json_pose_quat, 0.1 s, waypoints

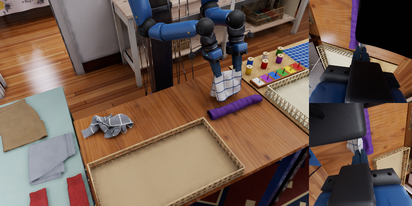R 478 25 168, 32 17 -93, 95 -5 32, 5. L 486 128 166, 32 -2 -95, -94 5 -33, 7. Base. Camera 1200 -554 872, -67 24 -70, 40 91 -7
{"right": {"position": [0.478, 0.025, 0.168], "rotation": [0.051, 0.704, 0.686, 0.179], "gripper": 0.005}, "left": {"position": [0.486, 0.128, 0.166], "rotation": [0.112, -0.677, 0.717, -0.121], "gripper": 0.007}, "base": [0.000, 0.000, 0.000]}

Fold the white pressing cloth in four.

{"right": {"position": [0.482, 0.036, 0.167], "rotation": [0.055, 0.684, 0.704, 0.183], "gripper": 0.007}, "left": {"position": [0.484, 0.140, 0.166], "rotation": [0.120, -0.695, 0.698, -0.126], "gripper": 0.008}, "base": [0.000, -0.001, -0.001]}
